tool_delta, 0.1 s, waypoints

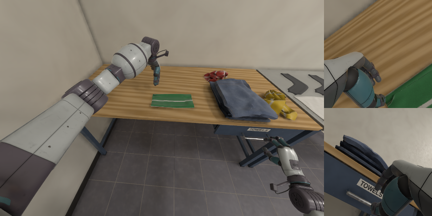R 600 586 285, 15 57 81, 11 -82 56, 35, tips 21 31 153, 30 85 155, 6 87 154. L -45 438 706, -3 90 -43, -8 -43 -90, 35, tips 22 -31 153, 30 -86 154, 6 -86 154. Base. Head 5 45. Camera 1326, 0 71 71, 100 0 0

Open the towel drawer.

R498501519500497502501t500499500i500501500m500499500 L501500499499500500501t500500500i500500500m500500500 B501500500
